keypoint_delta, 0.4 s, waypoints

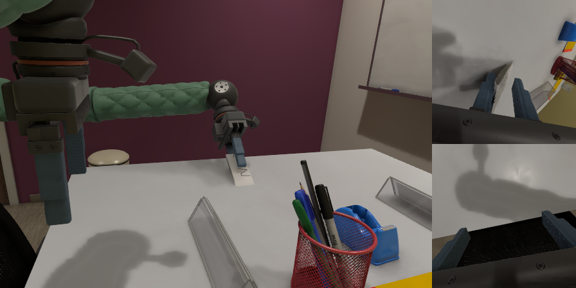R -160 152 306, 0 100 0, 28 0 -96, 110. L 65 266 667, 21 68 -70, 20 -73 -65, 27. Camera 295, 1 31 95, 100 -4 0

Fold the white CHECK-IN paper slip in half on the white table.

R500500499500500500500500500 L505474486494526508476545574
